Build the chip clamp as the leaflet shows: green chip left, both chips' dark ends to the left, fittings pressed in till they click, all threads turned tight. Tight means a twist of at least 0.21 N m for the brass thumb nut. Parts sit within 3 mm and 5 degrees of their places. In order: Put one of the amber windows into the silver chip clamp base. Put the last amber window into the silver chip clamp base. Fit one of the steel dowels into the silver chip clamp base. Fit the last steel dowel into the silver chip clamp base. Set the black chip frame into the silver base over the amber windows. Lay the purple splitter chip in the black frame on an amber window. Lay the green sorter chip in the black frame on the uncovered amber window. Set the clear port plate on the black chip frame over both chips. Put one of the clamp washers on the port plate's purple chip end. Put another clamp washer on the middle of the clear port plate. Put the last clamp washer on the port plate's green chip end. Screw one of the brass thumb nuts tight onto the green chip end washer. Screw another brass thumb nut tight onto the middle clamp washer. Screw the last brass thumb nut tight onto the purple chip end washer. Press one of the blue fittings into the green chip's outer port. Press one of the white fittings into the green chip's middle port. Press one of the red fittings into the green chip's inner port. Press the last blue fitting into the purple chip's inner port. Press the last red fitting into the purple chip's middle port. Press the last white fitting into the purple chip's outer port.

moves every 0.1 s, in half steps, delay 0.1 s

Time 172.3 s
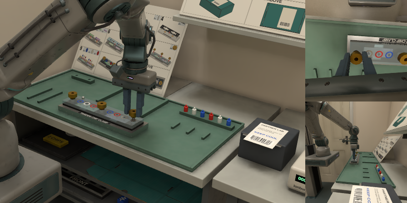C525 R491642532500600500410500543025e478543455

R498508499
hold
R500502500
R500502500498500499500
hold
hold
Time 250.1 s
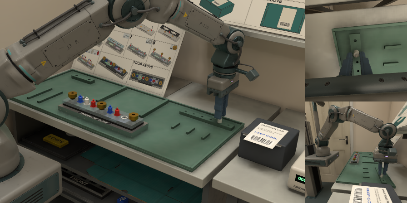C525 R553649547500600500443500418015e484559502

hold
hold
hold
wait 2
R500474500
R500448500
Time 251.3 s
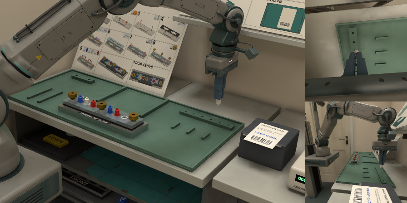C525 R549633547500600500443501418003e479551501

R405496487e444434475
R395500484e440436473
R395500484
R394500485
R394500485
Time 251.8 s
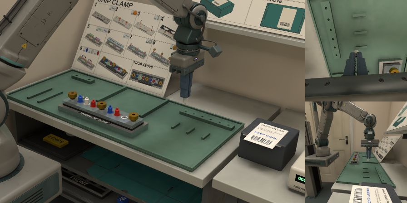C525 R526632543501600500443501418003e463534495

R395498484
R396498485
R396500485
R400502487
R416510489
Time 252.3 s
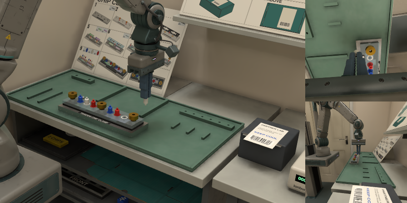C525 R495632539501600500443501418003e445522490

R437520491
R464534495
R484540498
R496532499
R498516499
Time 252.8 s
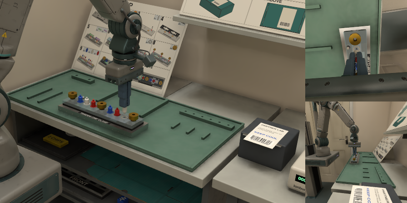C525 R483640538500600500443500417003e440520490

hold
hold
hold
R502502501
R502504501
R500510500
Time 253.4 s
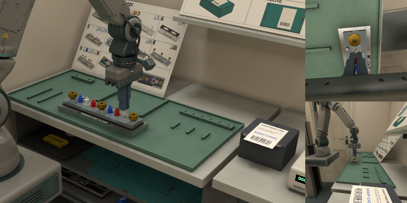C525 R483641538500600500443500418003e441521490

R500512500
R500510500
hold
hold
hold
R500510500
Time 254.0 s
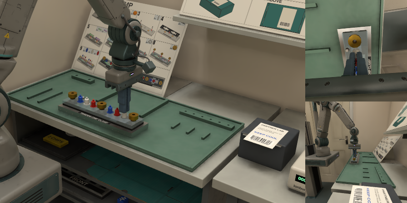C525 R483643538500600500443500418003e442521491

R500518500
R500526500
R500532500
R500532500
hold
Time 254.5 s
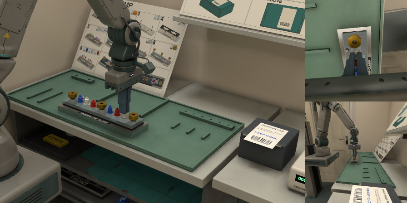C525 R483643538501600500443501418003e443522492

hold
R500522500
R500514500e512504497
R500504500e509500494
R500496500e502498497
Re498498499
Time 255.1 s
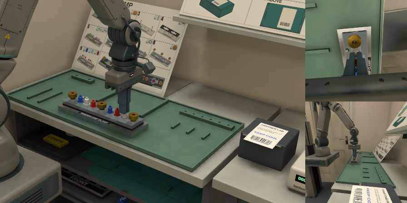C525 R483643538500600500443500418003e443522491

hold
hold
R500494500502500501512
hold
hold
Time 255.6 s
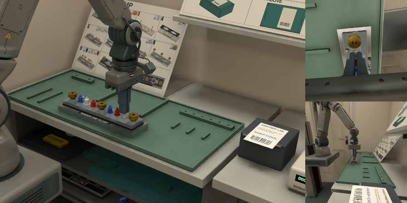C525 R483643538500600500443500418003e443521491

hold
hold
R500502500
hold
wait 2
R500478500
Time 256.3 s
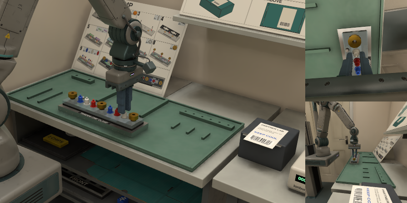C525 R483643538500600501443500418015e443521490

R499454502500494500540
R492436504500468500540
R481434508498440499540
R476444512498420499540
R473458512500410500540
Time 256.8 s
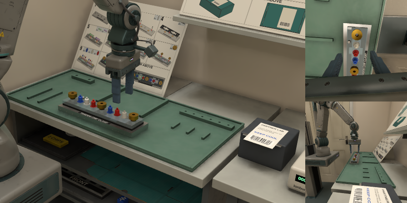C525 R482633538500600500457500410060e436518486

R473466512499406502520
R473468512500404500500
R472468514500404500500
R473470512500406500500
R476474512498420499500
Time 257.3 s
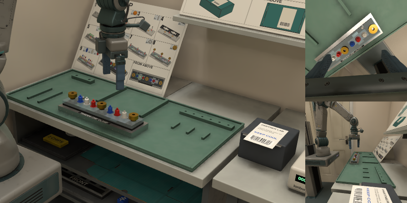C525 R474621542500600500546500411110e429515482

R481480508498436499500
R488488506500462500500
R496496502500484500500
hold
hold
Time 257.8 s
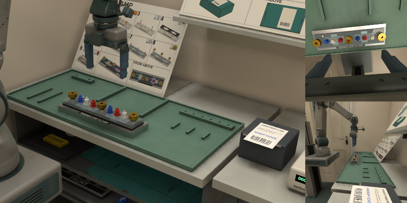C525 R470616544501600500582500443110e425515481

hold
hold
hold
hold
hold
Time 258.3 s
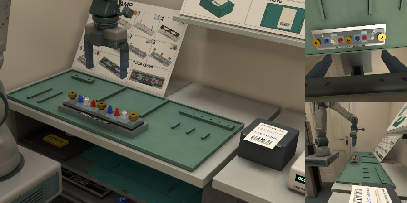C525 R470616544501600500582500443110e425515481

hold
hold
hold
hold
hold
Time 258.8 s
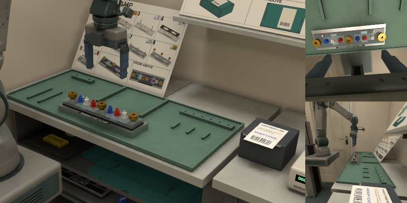C525 R470616544501600500582500443110e425515481

done
